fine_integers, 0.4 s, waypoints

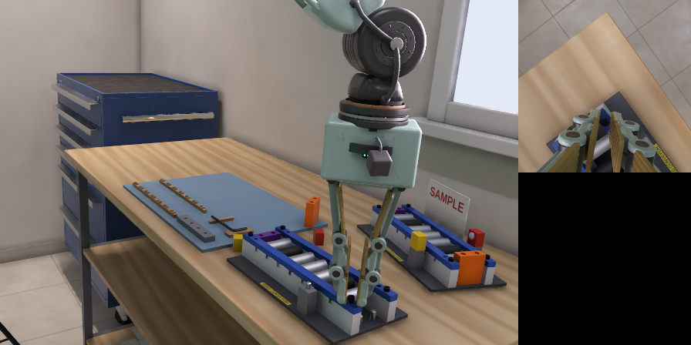R 920 -486 80, 0 0 -100, -71 70 0, 15. Base. Camera 421 -951 429, 55 79 -27, 83 -56 6
91979,-48635,7966,-12112,28970,-12,1478,0,0,0

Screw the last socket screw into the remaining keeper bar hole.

91971,-48628,7992,-20816,23504,-4,1428,5,8,-1
